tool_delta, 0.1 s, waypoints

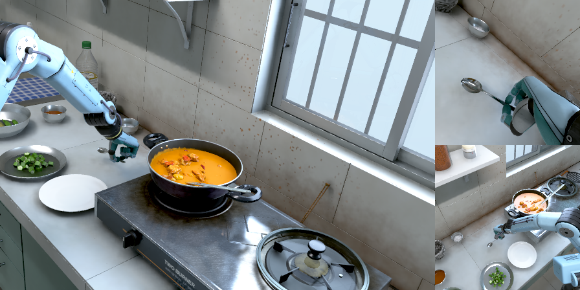R -220 786 1338, -6 100 -1, 65 4 76, 0, tips 17 36 106, 19 53 108, 7 44 65, -10 42 57, -22 42 52. Camera 827, 6 45 89, 99 -13 0

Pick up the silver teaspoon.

R522545474491488494501t500505498i501497499m500500502r500500502l501499500
